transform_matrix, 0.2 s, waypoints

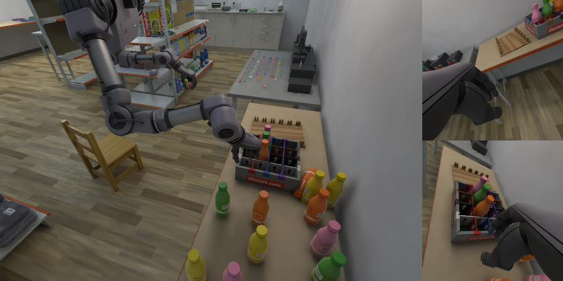R 524 -391 982, 0 -1 -100, 82 57 -1, 40, tips 15 19 124, 23 74 125, 5 74 126, -11 40 66, -27 37 59. L 267 276 965, 5 -11 -99, -100 3 -5, 20, tips 15 -29 124, 22 -64 125, 5 -65 125, -11 -41 66, -27 -38 60. Base. Camera 417 -937 1496, -1 78 -62, 100 0 -2
right matrix: -0.569 0.822 -0.005 0.524 0.822 0.569 -0.007 -0.391 -0.003 -0.008 -1.000 0.982; gripper: 0.040; thumb: 0.015 0.019 0.124; index: 0.023 0.074 0.125; middle: 0.005 0.074 0.126; ring: -0.011 0.040 0.066; little: -0.027 0.037 0.059
left matrix: -0.039 -0.998 0.048 0.267 -0.993 0.033 -0.112 0.276 0.110 -0.052 -0.993 0.965; gripper: 0.020; thumb: 0.015 -0.029 0.124; index: 0.022 -0.064 0.125; middle: 0.005 -0.065 0.125; ring: -0.011 -0.041 0.066; little: -0.027 -0.038 0.060
base: 0.000 0.000 0.000

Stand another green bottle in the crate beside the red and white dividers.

right matrix: -0.690 0.723 -0.004 0.481 0.723 0.690 0.001 -0.443 0.003 -0.002 -1.000 0.979; middle: 0.005 0.075 0.126
left matrix: -0.038 -0.998 0.048 0.268 -0.993 0.033 -0.109 0.276 0.107 -0.052 -0.993 0.965; gripper: 0.021; index: 0.022 -0.065 0.125
